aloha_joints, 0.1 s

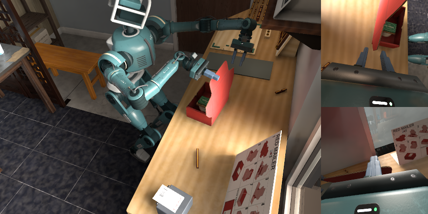R joints 94 29 -81 110 20 -84 80, 592 -70 304, 98 0 -21, 0 -100 -1, 0. L joints 91 29 -63 49 104 -99 -65, 602 183 220, -1 -55 -84, -100 1 0, 36. Torso joints 302. Base. Camera 955 -977 1145, -43 53 -73, 83 54 -10
[1.592, 0.498, -1.105, 0.848, 1.819, -1.731, -1.133, 0.33, 1.633, 0.500, -1.414, 1.922, 0.347, -1.475, 1.400, 0.00, 0.302, 0.000, 0.000, 0.000]

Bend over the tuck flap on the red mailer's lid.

[1.594, 0.494, -1.106, 0.840, 1.818, -1.732, -1.136, 0.33, 1.567, 0.521, -1.484, 2.021, 0.173, -1.516, 1.483, 0.00, 0.301, 0.000, 0.000, 0.000]
